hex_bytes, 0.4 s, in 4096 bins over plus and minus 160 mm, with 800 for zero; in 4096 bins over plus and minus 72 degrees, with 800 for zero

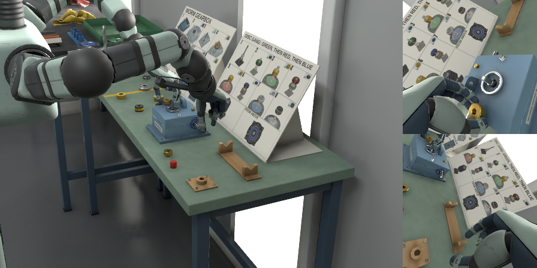R 21 524 1197, 0 100 0, 52 0 86, 20, tips 13 16 105, 13 62 105, 5 37 62, -9 34 55. L -104 605 1574, 0 100 -1, -100 0 0, 22, tips 13 -21 105, 20 -56 105, 5 -56 105, -9 -34 55. Base. Camera 695, 0 42 91, 100 -1 0

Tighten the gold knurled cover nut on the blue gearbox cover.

8058037FE800800800BF28008008008008008008008008008008008007F18067F78008007B3F2781373A7C47F685D7E78008577DE8008007EC800800800
